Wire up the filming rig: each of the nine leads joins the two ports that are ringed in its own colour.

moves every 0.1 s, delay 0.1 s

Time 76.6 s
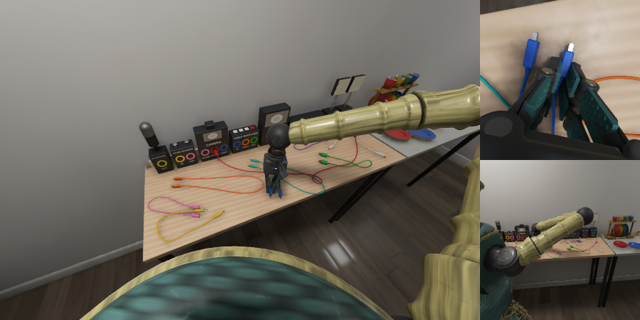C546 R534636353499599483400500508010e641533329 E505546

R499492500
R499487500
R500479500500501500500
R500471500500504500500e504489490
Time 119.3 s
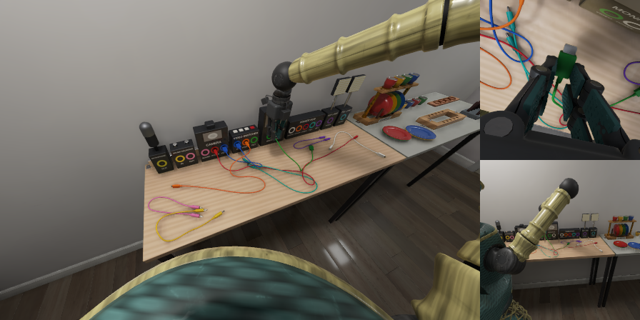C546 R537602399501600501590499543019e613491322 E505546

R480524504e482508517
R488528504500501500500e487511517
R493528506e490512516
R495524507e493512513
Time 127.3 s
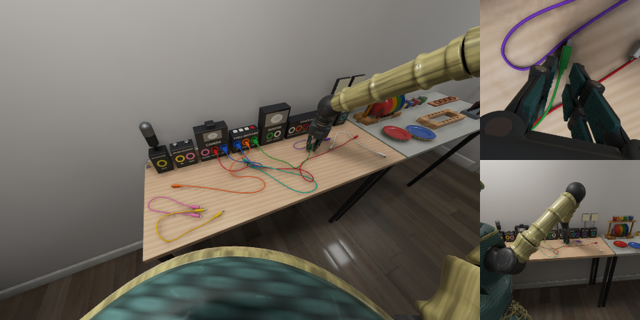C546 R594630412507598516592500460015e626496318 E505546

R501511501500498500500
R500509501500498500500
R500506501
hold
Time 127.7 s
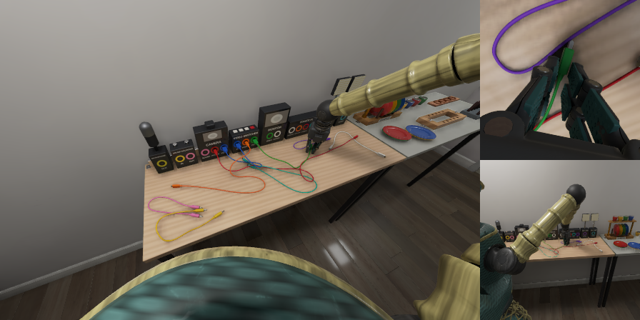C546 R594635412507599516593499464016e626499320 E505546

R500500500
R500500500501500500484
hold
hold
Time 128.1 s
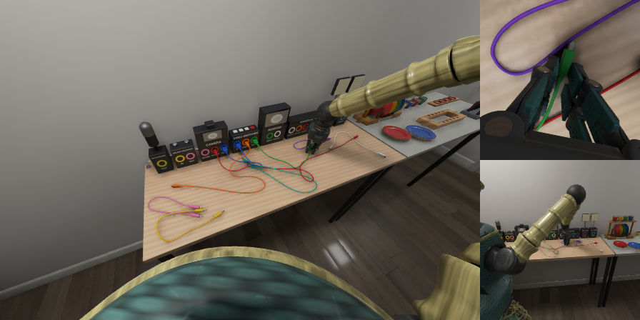C546 R594635412507598516593500464016e626499320 E505546

R499500500
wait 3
R500499500
R500497500
R499492500e504500496
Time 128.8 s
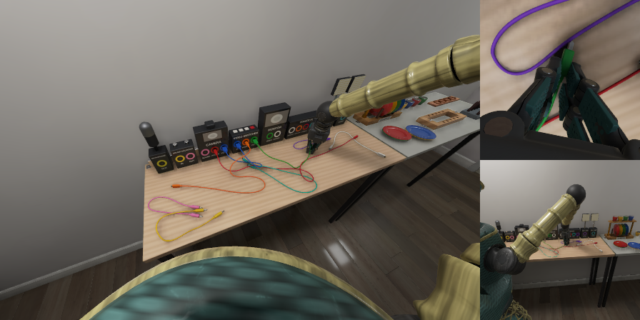C546 R594635412507598517593500464010e626499320 E505546

R498487500
R497479499500499502500
R494472499500499503500
R490466498501498506500e517495480
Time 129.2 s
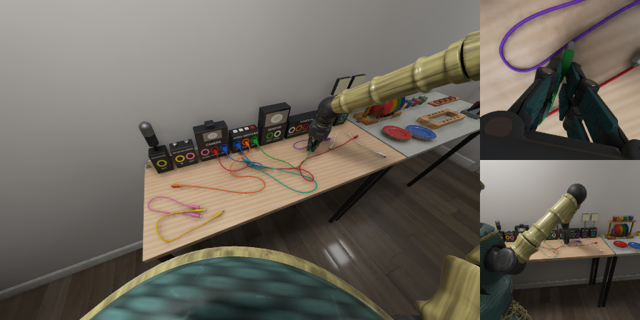C546 R594629412505598517594501465010e628497316 E505546

R485462498502496509500e525500475
R480464497503494512500e531507475
R475468496503493515500
R470476496503492519500
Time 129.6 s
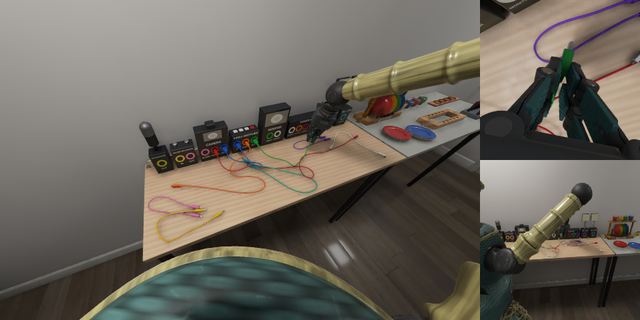C546 R587614411492598520594514470010e637497307 E505546

R466482496504490522500
R465490496504489523500
R464496495503489524500e536554497
R464500496502490525500e532559501
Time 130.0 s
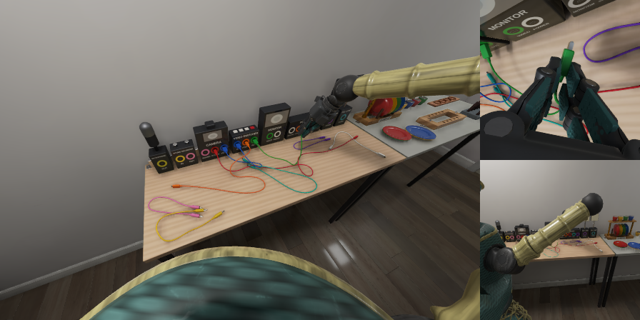C545 R573606410461590521589542485010e652510301 E505546

R467501496501490525500e526559504
R470501496500489525500e519555507
R474502497500489525500e511546510
R477504499499490525500e505540513
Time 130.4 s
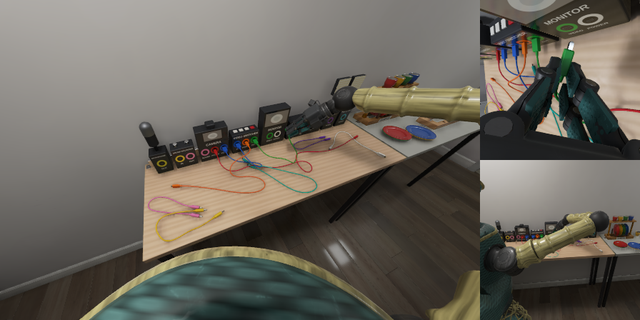C546 R559606408430570513571571498010e662533303 E505546

R483506500498490525500e500535516
R489509500497489524500e498538518
R493512501497490523500e498544517
R497519502497491522500e495548519
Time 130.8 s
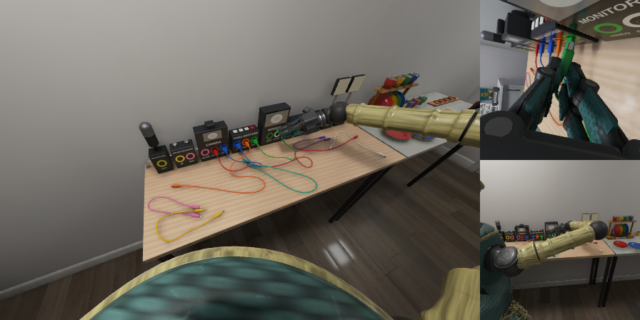C546 R552608407409541499541591505010e663549309 E505546

R499524503496492520500
R498527505496493517500
R497527506497494514500
R496524507498495510500
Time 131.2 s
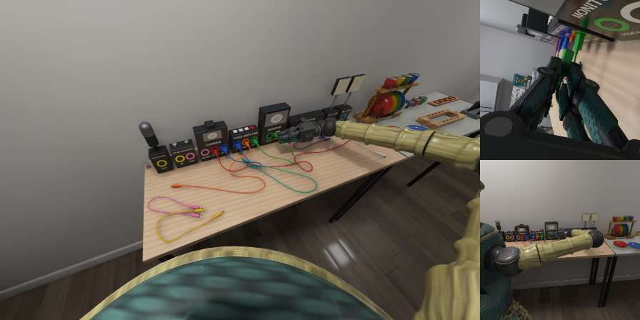C546 R551617409402513485513599503010e660567317 E505546

R496520508498497506500
R496513508
R496508506499499501500
R497503505
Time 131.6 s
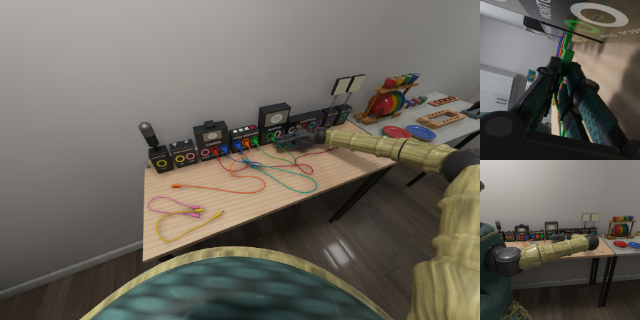C546 R550625412402502480502600501010e654576324 E505546

R498502504500500500500
R499500502
hold
R499499500
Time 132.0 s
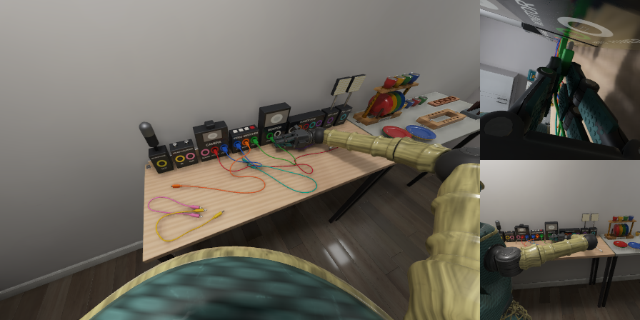C546 R549627414402502479502600500010e652577326 E505546

hold
R499500500
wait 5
R499499501
R499499502
R498500503
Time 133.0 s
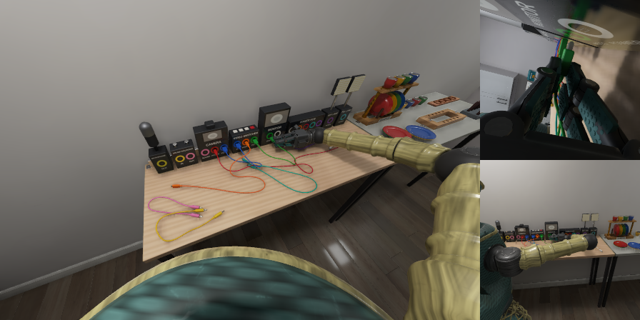C546 R549626414402502479502600500010e652577326 E505546

R498500504
R498500505
R497499505
R496500506
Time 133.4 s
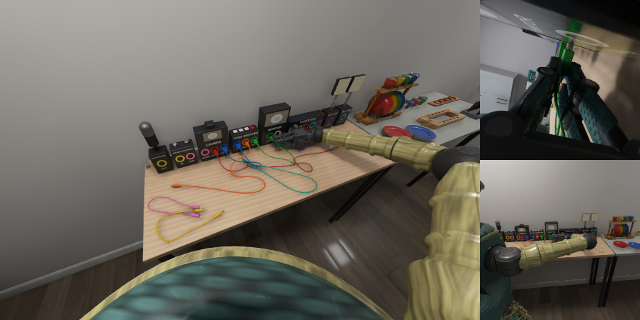C546 R548626416402502479502600501010e651577328 E505546

R496500507
R496500508
R496500508
R496500507
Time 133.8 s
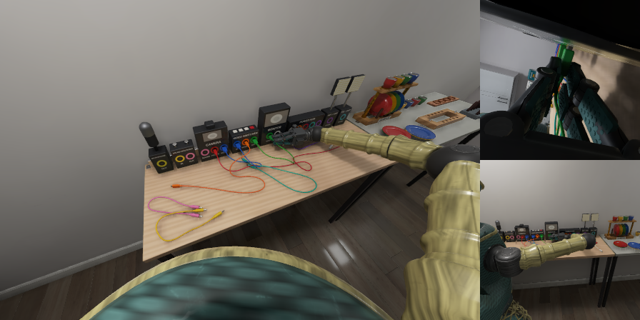C545 R547626418402502478502600501010e649578330 E505546

R497500506
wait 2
R497500505
R498500504
R498500503
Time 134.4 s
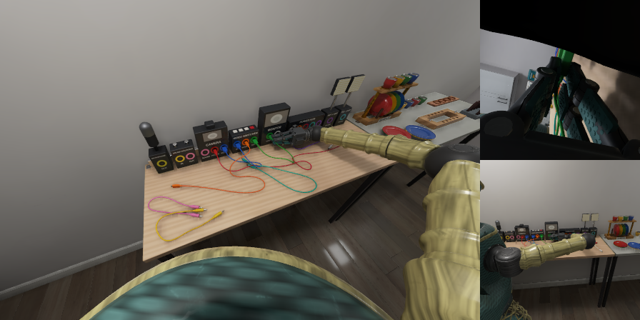C545 R547626418402502478502600501010e648578330 E505546

R498500502
R498500501
hold
R499500501
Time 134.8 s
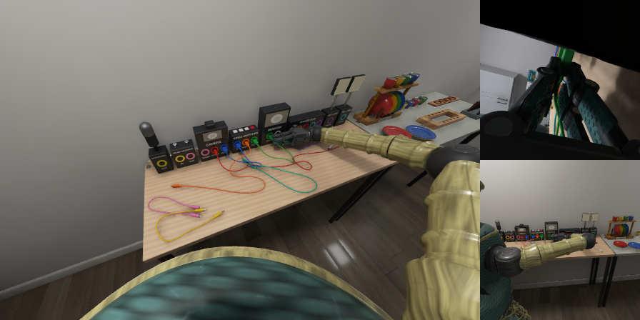C546 R547626418402502479502600501010e649578330 E505546

hold
hold
R499500501500501500515
hold
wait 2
